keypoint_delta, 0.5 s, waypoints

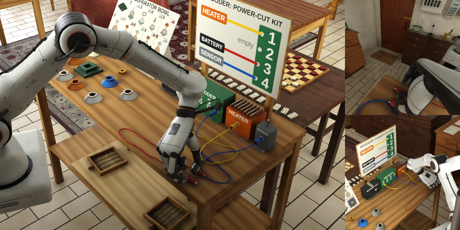R 57 934 943, 28 92 -28, -69 0 -72, 11, tips 25 43 155, 25 90 156, 9 62 105, -14 57 94, -30 56 84. Base. Camera 951, 0 59 81, 100 0 0

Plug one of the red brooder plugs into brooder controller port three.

R488516484500500500500500500t500500500i500500500m500500500r500500499l500500500 B500500500
